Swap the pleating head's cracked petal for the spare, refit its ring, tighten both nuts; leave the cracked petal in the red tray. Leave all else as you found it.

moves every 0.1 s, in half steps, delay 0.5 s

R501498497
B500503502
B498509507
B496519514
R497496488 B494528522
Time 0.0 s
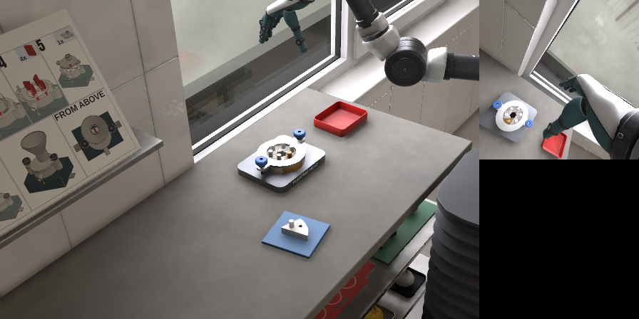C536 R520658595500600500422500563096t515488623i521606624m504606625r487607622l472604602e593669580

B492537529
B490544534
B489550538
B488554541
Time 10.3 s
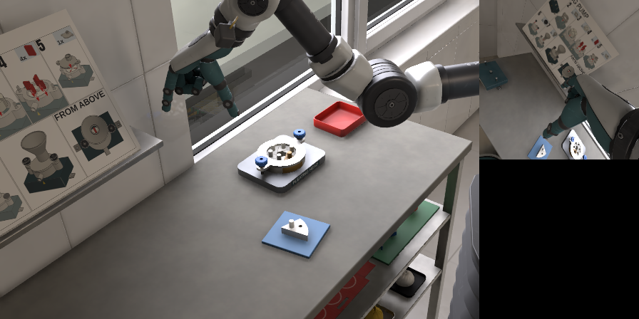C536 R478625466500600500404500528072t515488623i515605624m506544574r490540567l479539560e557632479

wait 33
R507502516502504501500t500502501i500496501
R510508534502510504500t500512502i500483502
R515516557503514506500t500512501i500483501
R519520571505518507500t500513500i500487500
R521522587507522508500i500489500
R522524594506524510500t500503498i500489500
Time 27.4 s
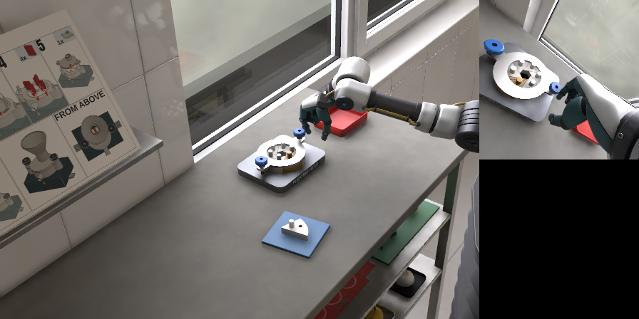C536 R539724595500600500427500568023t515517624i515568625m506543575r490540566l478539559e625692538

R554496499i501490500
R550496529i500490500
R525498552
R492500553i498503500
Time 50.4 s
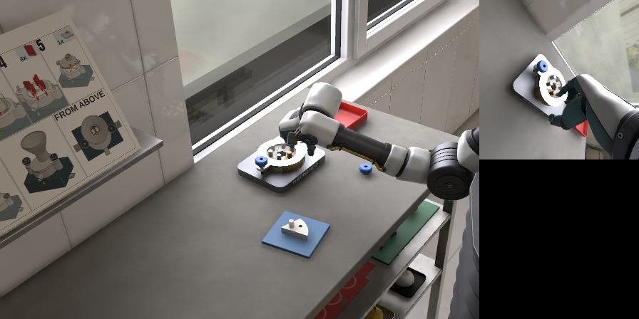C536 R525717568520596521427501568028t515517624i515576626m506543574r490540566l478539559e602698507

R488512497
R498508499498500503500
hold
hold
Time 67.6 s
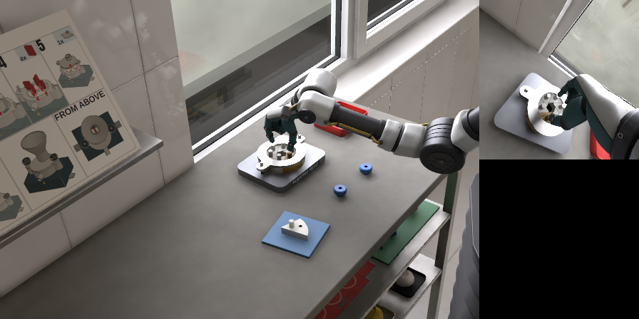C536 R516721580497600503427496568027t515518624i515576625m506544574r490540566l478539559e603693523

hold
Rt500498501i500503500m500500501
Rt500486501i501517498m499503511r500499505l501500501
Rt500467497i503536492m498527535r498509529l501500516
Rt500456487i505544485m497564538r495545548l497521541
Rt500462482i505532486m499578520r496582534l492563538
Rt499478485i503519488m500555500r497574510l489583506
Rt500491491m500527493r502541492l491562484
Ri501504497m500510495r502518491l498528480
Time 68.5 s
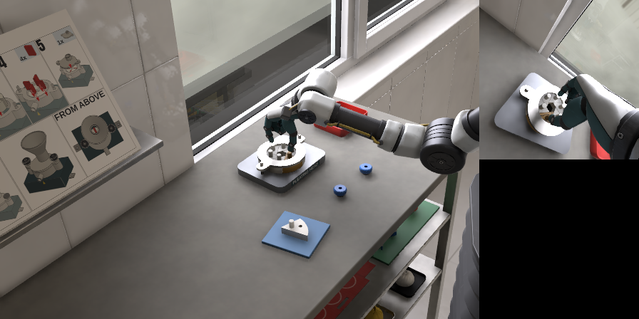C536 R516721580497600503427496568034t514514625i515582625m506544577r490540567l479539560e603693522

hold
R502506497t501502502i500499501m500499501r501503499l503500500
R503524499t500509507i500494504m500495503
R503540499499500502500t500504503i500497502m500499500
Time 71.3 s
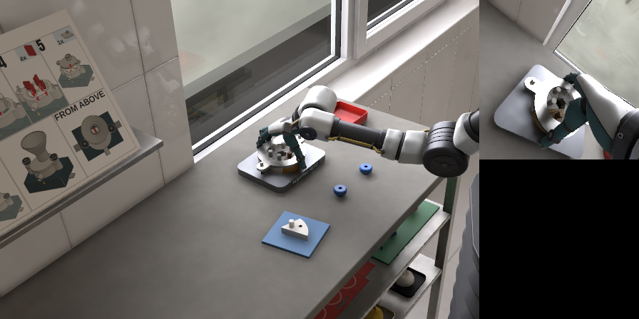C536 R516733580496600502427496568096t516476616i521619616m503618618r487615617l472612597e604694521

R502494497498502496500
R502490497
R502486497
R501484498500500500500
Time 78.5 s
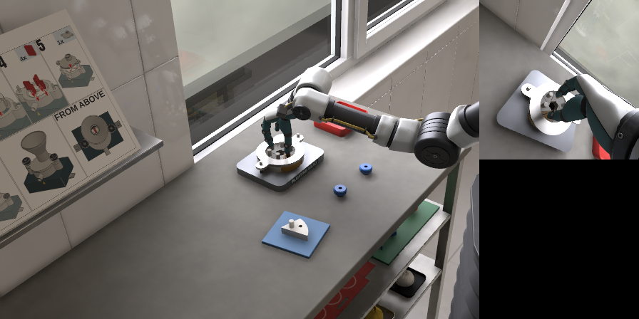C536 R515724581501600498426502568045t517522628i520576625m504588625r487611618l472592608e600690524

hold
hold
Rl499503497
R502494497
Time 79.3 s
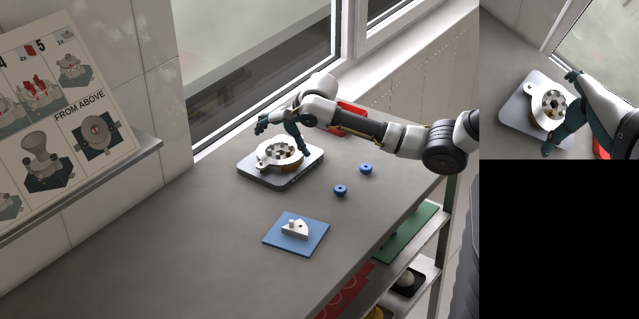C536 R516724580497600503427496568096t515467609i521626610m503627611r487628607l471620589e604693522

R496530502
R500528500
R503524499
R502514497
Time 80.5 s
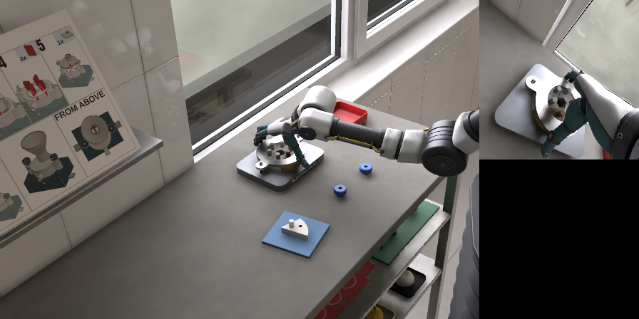C536 R515733581497600503426495567096t515467609i521626610m503627611r487628607l470623586e603694521

Rt500510507i500492504m500497500r500496503l500496503
Rt501522512i500485506m500494500
Rt501532514i500479507m500490501r500494502
Rt501529512m500490502r500494502
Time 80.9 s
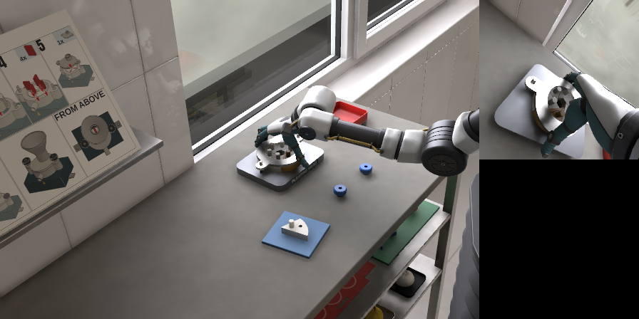C536 R515733582496600503426495567096t515466609i521622614m504621616r487620613l471618592e603694521

Rt500529510i499479507m500487503r501493502l500498502
Ri499478508m500486504
hold
Ri499477508
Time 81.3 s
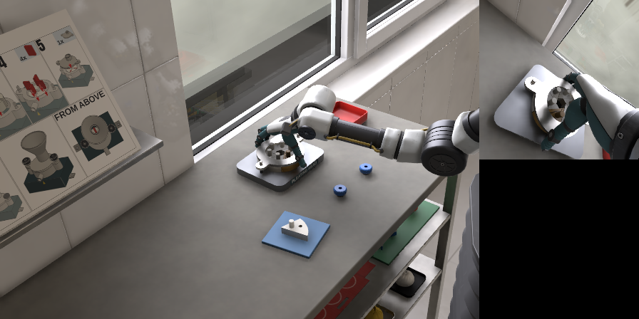C536 R515733582496600503426495567096t516473614i521619616m504619617r487616616l472612596e603693522

R504498498t501529508i499480507m500489503r500496502
R504496498
R504494498
R502492497
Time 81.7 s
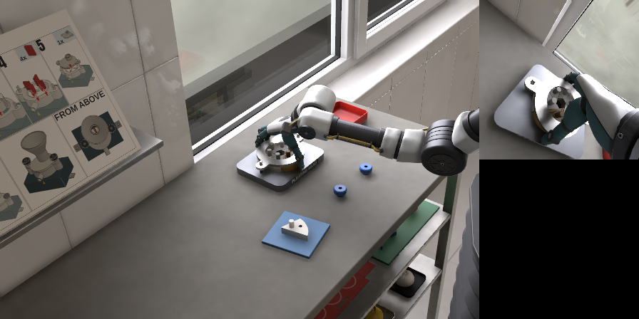C536 R515733582496600503426495567096t516479618i521618616m504618618r487615617l471611598e603693522

R502488497
R501486498498500499500
R501486498
R501486498
Rr501495502
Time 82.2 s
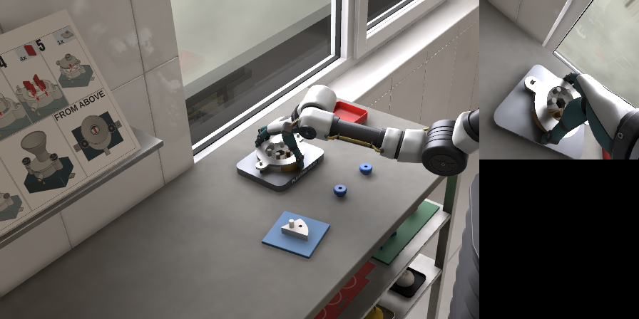C536 R515733582496600503426495567096t516480619i521619616m504618618r487615617l472610598e603694522

hold
hold
hold
R502488497
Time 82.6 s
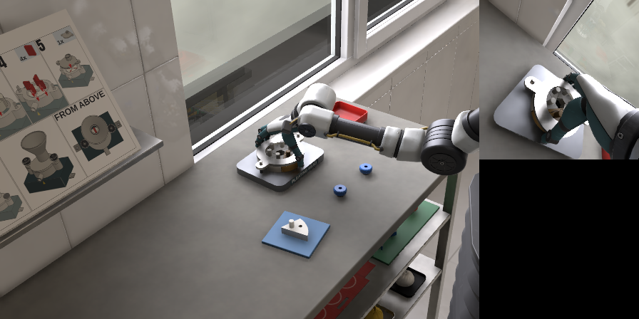C536 R515732582497600502425496566096t516480619i521619616m504618618r487615617l472610598e603693522

R501484498
R501482498
R501482498
R502482497500500500500
R502480497
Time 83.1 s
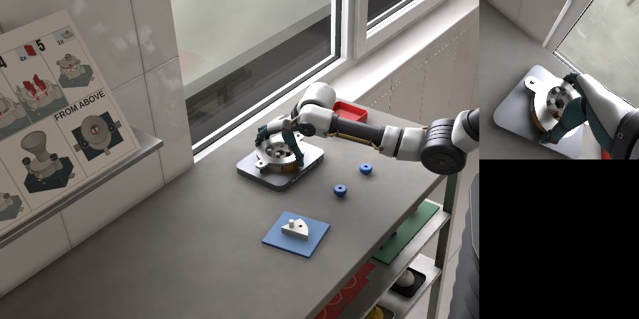C536 R515732582497600502425496566096t517480619i521619616m504618618r487615617l472610598e603693522

R502480497
R501476498
R501476498m500489502r501494502
R501474498500500500500
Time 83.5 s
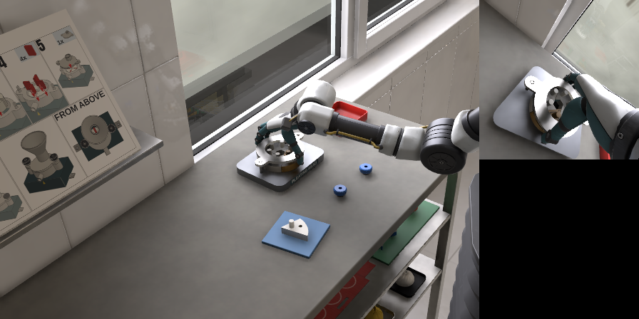C536 R515730582497600502425496566096t517480619i521618616m504618618r487614617l472610598e603693523

R502476497
R501474498
hold
R502488497
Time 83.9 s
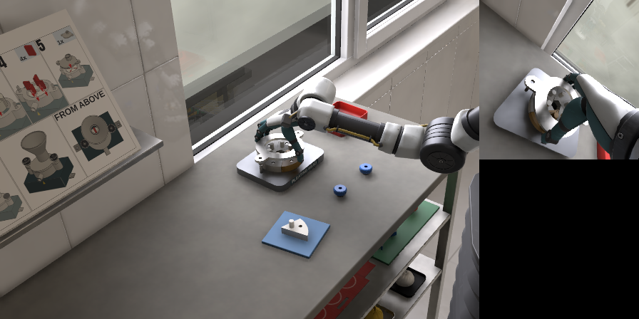C536 R515728582497600502425496566096t517480619i521619616m504618618r487614617l472610598e603693523

hold
hold
hold
R511480493
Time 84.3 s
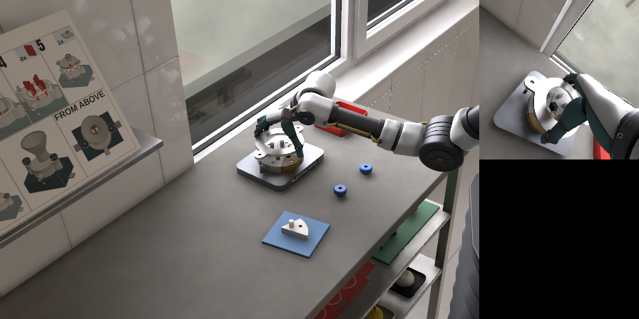C536 R515724582497600502425496566096t518480619i521618616m504618618r487614617l472610598e602692524

R525470485
R548468473
R568476459
R586486448
R596492442
R601502441501500498500
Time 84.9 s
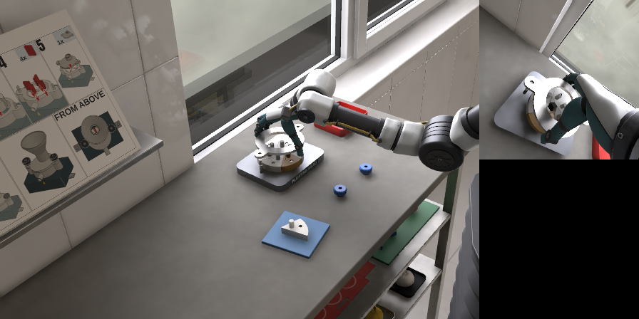C536 R516723582497600502425497566096t518480619i521618616m504618618r487614617l472610598e603692524

R600508440
R596516442500500500500
R592524445500500500500
R577530455
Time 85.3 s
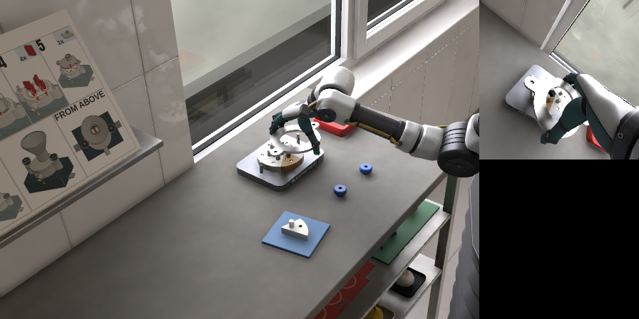C536 R527719575496600502425496566096t518480619i521618616m504618618r487614617l472610598e615698524

R558534464500500500500
R535534476
R516528488
R503516495
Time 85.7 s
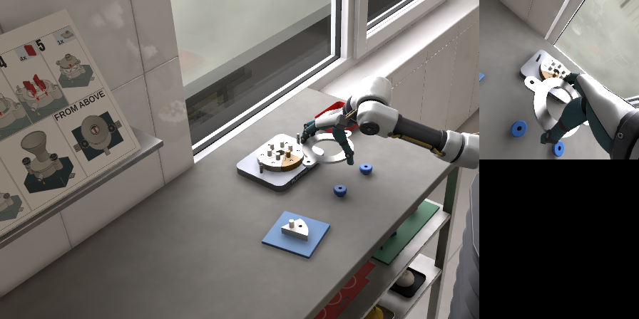C536 R547721564496600503425495566096t518480619i521618616m504618618r487614617l472610598e638703521

R499508497
hold
hold
hold
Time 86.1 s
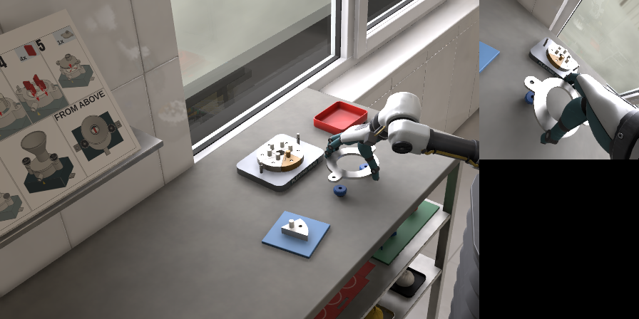C536 R559729557496600503425495566096t518480619i521618616m504618618r487614618l472610598e654703517

R499508497502500501500
R498520499
R500526500
R500518500502498501500
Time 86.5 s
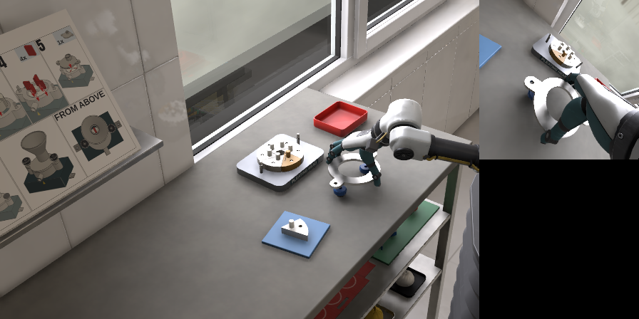C536 R560732556496600503425495566096t518480619i521618616m504618618r487614618l472610598e655704515

R499510497
R499500497
hold
hold
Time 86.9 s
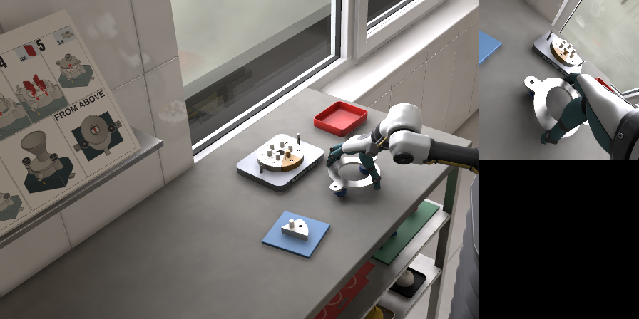C536 R560735556496600503425495566096t518480619i521618616m504618618r487614618l472610598e655704514

R499500497t499516506i500490504m500495501r500497501
Rt500501500i500500501m500500501r500500501
Rt500499498i500502498m500502498r500502499l500502498
Rt501497498i500503497m500503497r500503498l500504497
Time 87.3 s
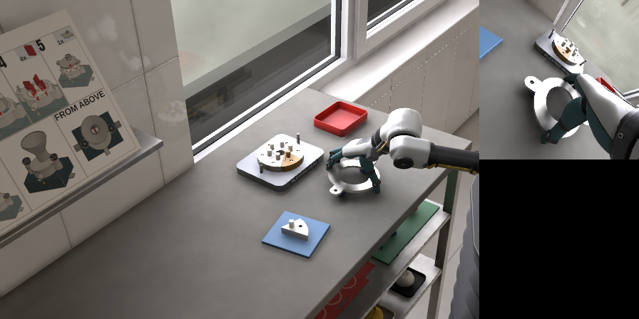C536 R560737556495600504425494566096t518480619i521618616m504618618r487614617l472610598e655704513

hold
Rt498499499i500501499
R498492499t496493494i500505496m500506495r501511491l498509491
R498482499t497492493i500504497r501509493l499508491
R498472499t498493493r501508493l499507493
R498466499t500497497i500501499
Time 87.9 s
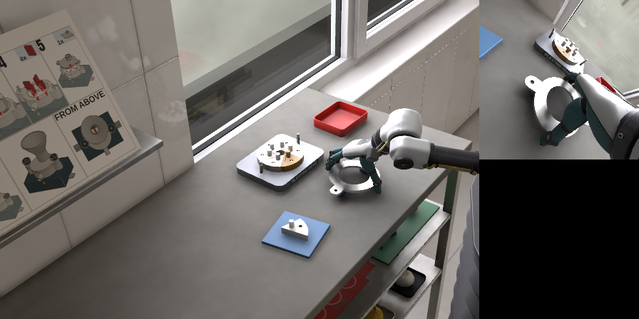C536 R560738556495600504425494566096t519476617i521622614m504621616r487617616l471613596e656704513

R498460499r500501499
R499456497
R499464497
R499478497
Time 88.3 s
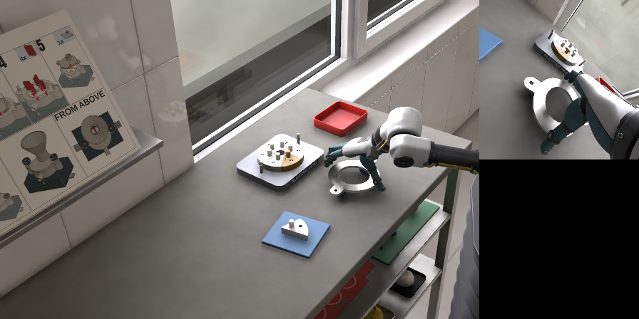C536 R560736556495600504425494566096t515468610i521626610m504627611r488626609l470621588e655704513

hold
hold
hold
hold
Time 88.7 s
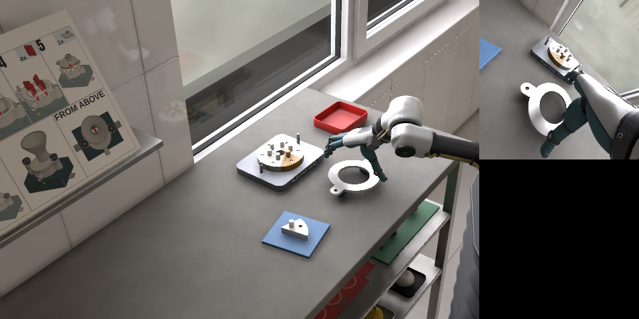C536 R560729556495600504425494566096t516466609i521627610m504627611r488628607l470623586e655703517

R498500499
R496500500
hold
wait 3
Rt500502502i499498503m500493503r500498501
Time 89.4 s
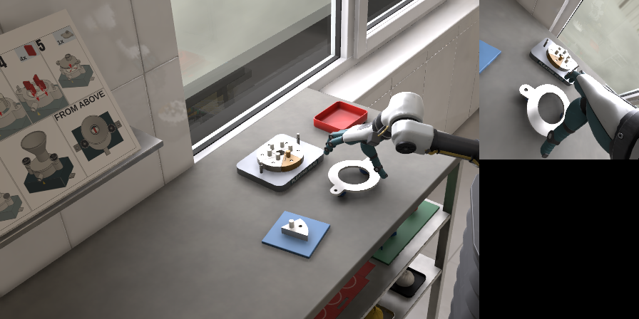C536 R560727556495600504425494566096t516466609i521627610m504627611r488628607l470623586e655703518

Rt500508507i497491508m500465506r499480507l501492508
Rt501514511i495484512m501430488r500435500l503461520
Rt501517511i495482511m502431469r502422474l507427504
Rt500514508m503457463r503442455l508428469
Rr502476464l505458457
Rt499504501r501495484l501491472
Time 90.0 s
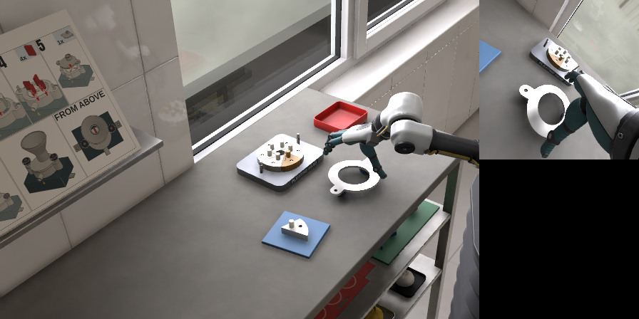C536 R559727557495600504425494566096t516467609i521626610m504626611r488627607l470623586e655703518

Rm500498494r500499495l501500492
Rm500499496l501500498
Rr500499497l501499497
R489494503t500517502i500483502r500500497l500500497
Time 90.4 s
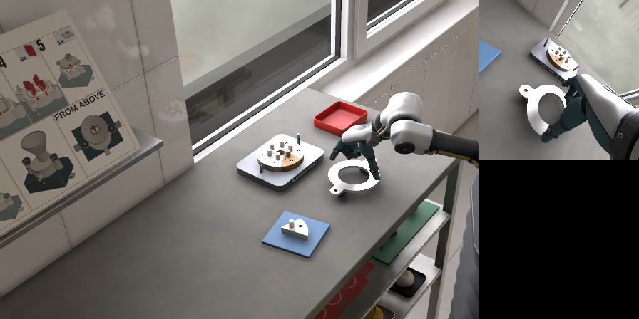C536 R559727557495600504425494566079t516484622i515608623m505548587r489546586l477549591e655703518

R471486513499500497500t500518502
R448478525t500515501i500486501
R428472537499500497500t500511500i500489500
R414470545499500497500t500512500i500489500
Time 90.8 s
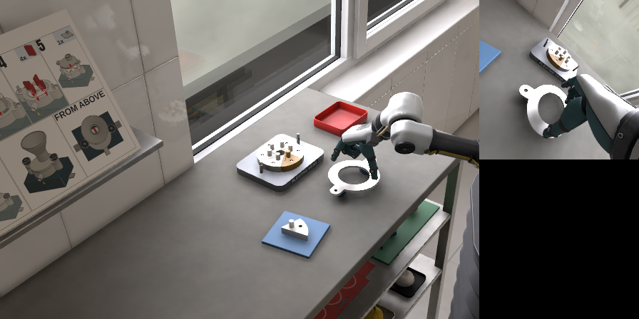C536 R560727557495600504425494566072t515488623i515606623m506543575r490541569l479539563e655703518

R405466549498500496500t500513500i500489500
R402466549497500498500t500511500i500489500
R405470549497498498500t500509500i500488500
R414478545t500509500i500494500
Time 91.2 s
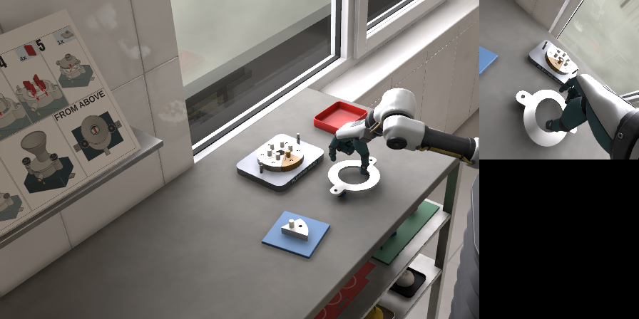C536 R555725559496600503425495566047t515505625i515589626m506543575r490540567l479539560e648703519

R427484538501500498500t500503500i500494500
R447496527501500498500t500504500
R470508515t500508498i501489498m500500499r500500499l500500499
R490516506t500502499i500497499m500501500
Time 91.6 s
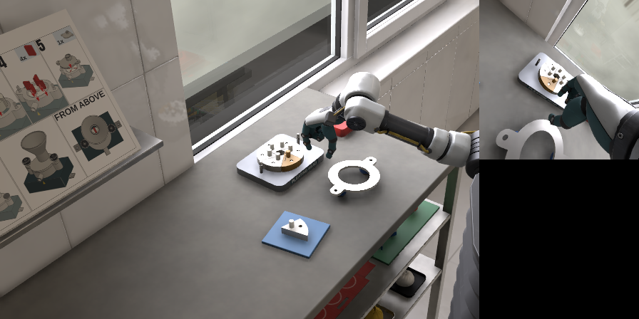C536 R537720569499600501425498566026t515519625i515576626m506543575r490540567l478539560e625701523

R498512499i500501500
R502506497i499504501
Rt500499501
Rm500499500
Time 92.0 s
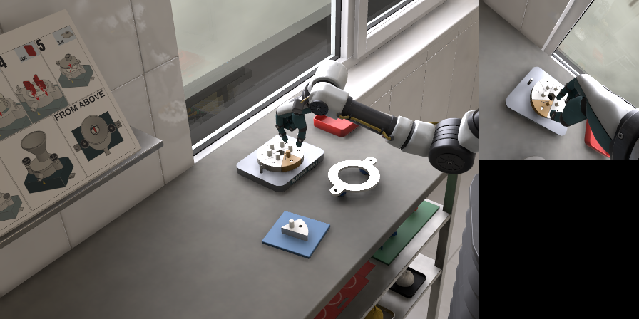C536 R522717577500600500424500565014t515526625i515567626m506543575r490540567l478539560e607694524

hold
hold
hold
hold
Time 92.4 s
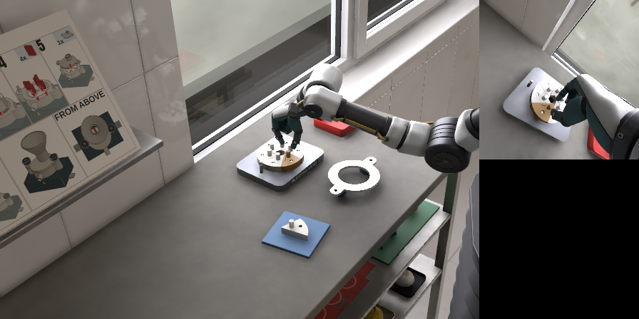C536 R520720578500600500424500565011t515528624i515565625m506544575r490540566l478539559e606694524

hold
R504494498
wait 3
R501512498
R503528499
R503536499
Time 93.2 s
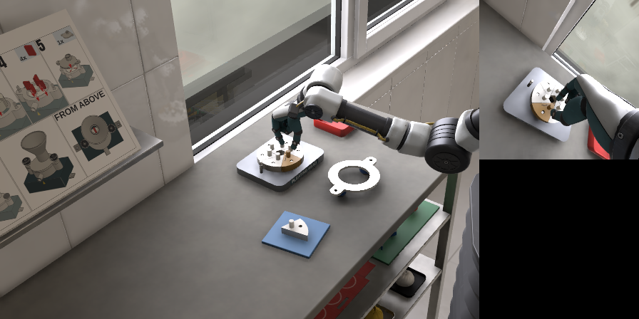C536 R520720578500600500424500565011t515528625i515565626m506543575r490540566l478539559e606694524

R501530498
R502516497
R502506497
hold
Rt500506500i501494500
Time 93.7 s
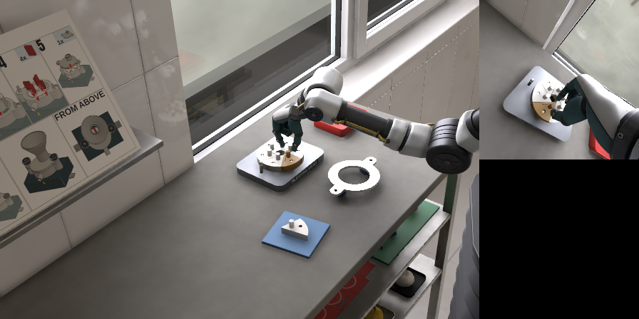C536 R520723578500600500424500565011t515528625i515565626m506543575r490540566l478539559e606694524

hold
Rt500506500i501494500
Rt500505500i501494500
Rt500505500i500494500
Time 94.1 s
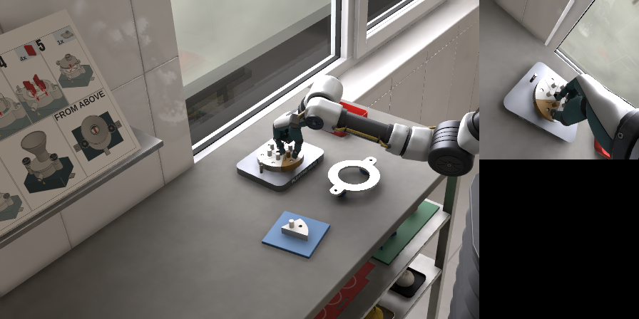C536 R521728578500600500424500565011t515528625i515565626m506543575r490540566l478539559e607695523

Rt500503499i500496499
Rt501508497i501492497m500500498r500500499l501500499
Rt501514494i502487494m500500497r500500497l501500497
Rt501515494i502486494m500500497
